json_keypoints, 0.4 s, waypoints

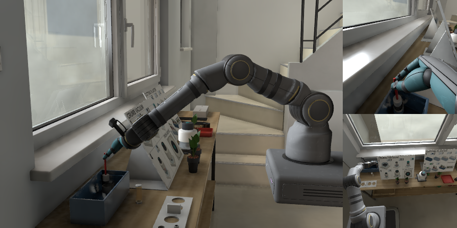R 696 43 133, 73 6 -69, 8 -100 0, 0, tips 12 34 105, 13 48 106, 5 37 57. Base. Camera 302 1173 487, 15 -97 -18, -99 -16 0
{"arm": {"points": [608.5, 35.5, 215.7, 694.8, 52.9, 133.5, 696.4, 33.0, 133.4], "thumb": [12.4, 33.9, 105.3], "index": [13.5, 48.3, 105.9], "middle": [5.5, 36.6, 57.2]}, "base": [0.0, 0.0, 0.000]}

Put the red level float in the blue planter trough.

{"arm": {"points": [606.6, 32.0, 188.2, 693.5, 50.9, 107.0, 695.2, 30.4, 106.6], "thumb": [12.8, 39.3, 103.8], "index": [14.3, 42.8, 104.3], "middle": [5.4, 36.6, 57.8]}}
